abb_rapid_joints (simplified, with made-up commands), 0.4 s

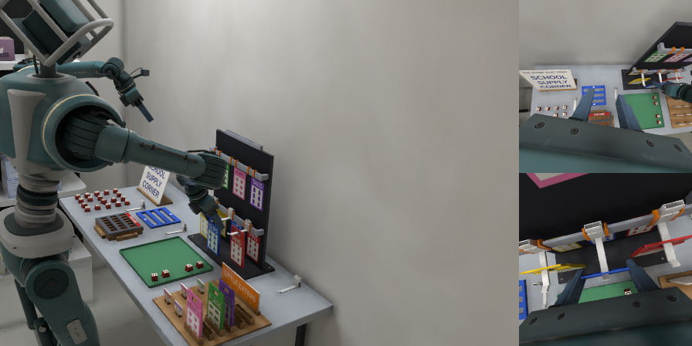R joints 71 16 -106 87 39 -65 90, 521 -33 132, 50 0 -87, 0 -100 0, 74. L joints 110 86 -99 127 -98 67 -152, 441 326 416, 55 -15 -82, -26 -97 0, 40. Torso joints 485. Base. Camera -289 -1354 866, 56 76 -34, 82 -57 7
T_ROB_R: MoveAbsJ [70.6,16.3,-105.6,86.6,38.9,-65.1,89.6], v10, fine, tool0;
T_ROB_R: g_MoveTo 73.6;
T_ROB_L: MoveAbsJ [110.1,86.0,-99.2,126.8,-98.3,66.8,-151.6], v10, fine, tool0;
T_ROB_L: g_MoveTo 39.8;
Set_torso [485.3];
Set_base [0.0,0.0,0.0];

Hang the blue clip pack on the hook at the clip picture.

T_ROB_R: MoveAbsJ [70.5,14.9,-104.4,80.8,40.9,-62.4,85.4], v80, fine, tool0;
T_ROB_R: g_MoveTo 69.9;
Set_base [0.1,0.0,0.0];
